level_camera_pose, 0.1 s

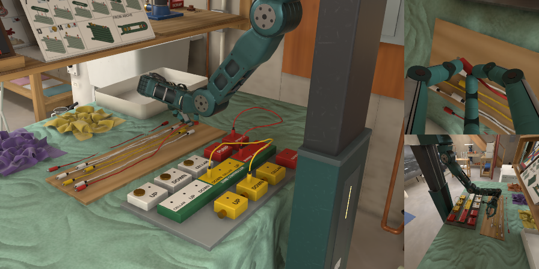R -30 668 1579, 40 88 27, -72 48 -50, 12, tips 0 -23 153, 8 5 150, -9 5 150. Base. Camera 1549, 1 42 91, 100 -2 0
R492667645540588527428548450012t500500500i500500500m500500500 B500500500

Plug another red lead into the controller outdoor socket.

R492662645540588528429548450001i487493492m513493492
